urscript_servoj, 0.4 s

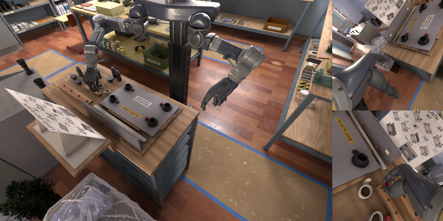R joints 73 89 -101 98 84 -38 5, 521 -299 932, 7 2 -100, 92 37 7, 6, tips 15 36 124, 24 55 125, 6 58 125, -10 41 57, -21 41 51. L joints 82 81 -59 80 100 -91 -39, 449 439 1069, 0 0 -100, -79 62 0, 96, tips 15 12 123, 23 -106 124, 6 -106 125, -10 -40 66, -22 -39 60. Torso joints 566. Base. Camera 1001 509 1605, -57 -34 -75, -48 88 -4
servoj([1.2799, 1.5557, -1.7594, 1.7132, 1.4640, -0.6702, 0.0875]) # right
rq_move(240) # right
set_thumb([0.015, 0.036, 0.124]) # right
set_index([0.024, 0.055, 0.125]) # right
set_middle([0.006, 0.058, 0.125]) # right
set_ring([-0.010, 0.041, 0.057]) # right
set_little([-0.021, 0.041, 0.051]) # right
servoj([1.4251, 1.4134, -1.0295, 1.4008, 1.7417, -1.5839, -0.6848]) # left
rq_move(0) # left
set_thumb([0.015, 0.012, 0.123]) # left
set_index([0.023, -0.106, 0.124]) # left
set_middle([0.006, -0.106, 0.125]) # left
set_ring([-0.010, -0.040, 0.066]) # left
set_little([-0.022, -0.039, 0.060]) # left
set_torso([0.566])
set_base([0.000, 0.000, 0.0000])

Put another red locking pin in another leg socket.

servoj([1.1357, 1.6704, -1.7111, 1.8097, 1.3580, -0.7332, 0.4162]) # right
rq_move(255) # right
set_thumb([0.016, 0.052, 0.118]) # right
set_index([0.022, 0.047, 0.123]) # right
set_middle([0.006, 0.050, 0.122]) # right
set_ring([-0.010, 0.043, 0.056]) # right
set_little([-0.021, 0.042, 0.051]) # right
servoj([1.4233, 1.4189, -1.0266, 1.3976, 1.7450, -1.5869, -0.6830]) # left
set_little([-0.021, -0.039, 0.059]) # left
set_torso([0.563])
